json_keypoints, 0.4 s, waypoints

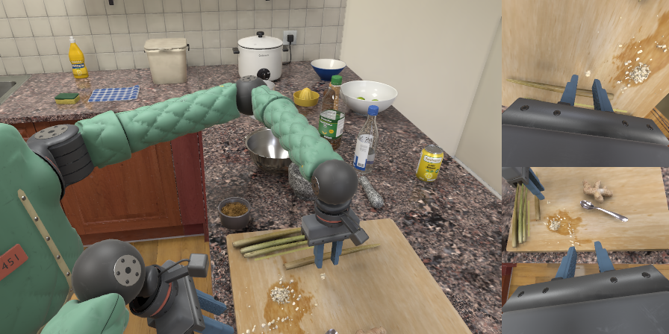R 594 -74 185, 56 36 -75, 53 -84 0, 34. L 751 189 88, 3 -2 -100, -88 -47 -2, 28. Camera 732 -424 712, -20 82 -54, 97 24 -1
{"right": {"points": [526.1, -116.6, 274.1, 579.2, -51.0, 184.6, 608.2, -96.8, 184.6]}, "left": {"points": [747.7, 191.0, 208.2, 730.4, 177.8, 87.8, 772.6, 200.2, 88.7]}}

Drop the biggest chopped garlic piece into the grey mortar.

{"right": {"points": [525.8, -116.6, 274.0, 579.0, -51.0, 184.5, 608.0, -96.8, 184.6]}, "left": {"points": [750.9, 184.8, 202.4, 728.6, 176.0, 82.5, 773.0, 193.3, 82.4]}}
